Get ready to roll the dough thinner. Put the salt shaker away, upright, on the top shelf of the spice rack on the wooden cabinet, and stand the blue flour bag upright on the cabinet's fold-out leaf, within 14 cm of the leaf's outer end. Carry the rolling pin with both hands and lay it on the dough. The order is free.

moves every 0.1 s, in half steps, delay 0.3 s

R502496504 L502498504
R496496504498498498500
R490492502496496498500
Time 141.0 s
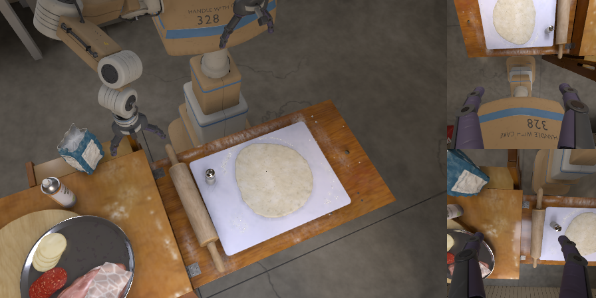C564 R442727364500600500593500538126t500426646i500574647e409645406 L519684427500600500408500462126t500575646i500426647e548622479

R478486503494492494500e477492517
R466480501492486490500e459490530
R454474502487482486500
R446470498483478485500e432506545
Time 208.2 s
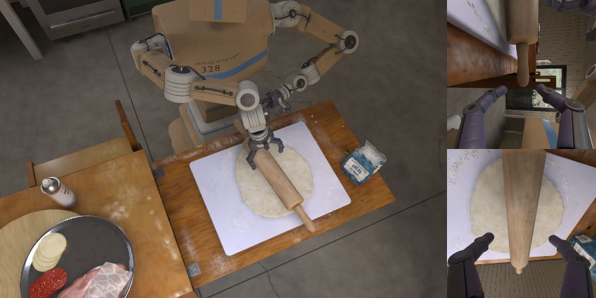C564 R543778377530594484585482550096t500443646i500556647e470709406 L534796433420512441490401493050t500534646i500467646e631773510

hold
R496498502 L498498500
hold
hold
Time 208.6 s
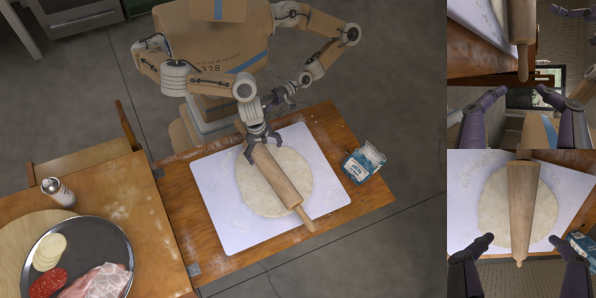C564 R540771378530594485584482550096t500443646i500556647e468705408 L539795436420512441490401493050t500534646i500467646e632769515

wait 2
R494498500 L494498500
R492498498
hold
R496498502
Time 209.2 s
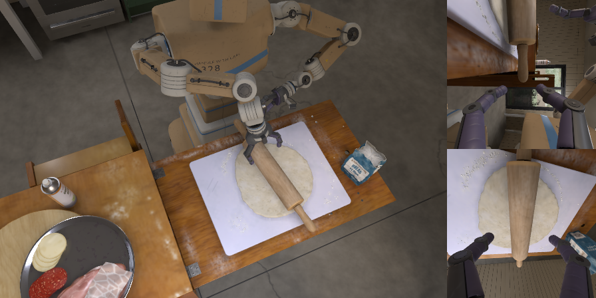C564 R540771378529594485585482550096t500443646i500556647e468705408 L539795436420512441490401493050t500534646i500467646e632769515

hold
hold
hold
hold
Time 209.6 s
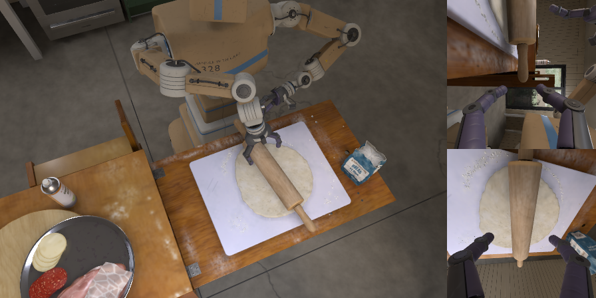C564 R540771378529594485585482550096t500443646i500556647e467705407 L538796436420512441490401493050t500534646i500467646e632770515

hold
hold
hold
hold
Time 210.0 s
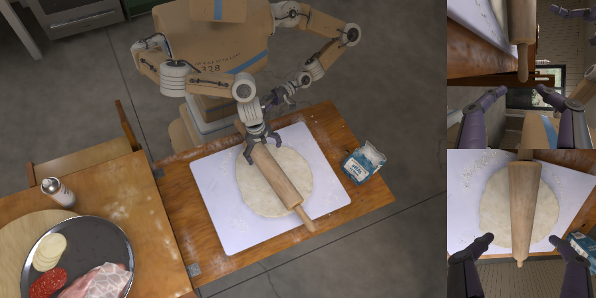C564 R540771378529594485585482550096t500443646i500556647e467705407 L538796436420512441490401493050t500534646i500467646e632770515

hold
hold
hold
hold
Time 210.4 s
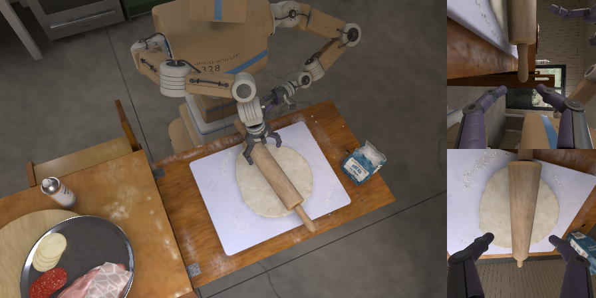C564 R540771378529594485585482550096t500443646i500556647e467705407 L538796436420512441490401493050t500534646i500467646e632770515

done
